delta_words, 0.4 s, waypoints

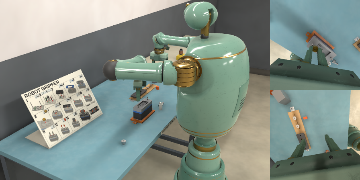R 149 663 1798, 0 100 1, 86 0 -51, 66. L 7 707 1459, -1 100 0, 7 1 100, 18. Base. Camera 845, -1 41 91, 100 2 0

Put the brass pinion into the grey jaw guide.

R right 0 L right 26 down 2 away 35 tipaway 1 cw 3 close 10
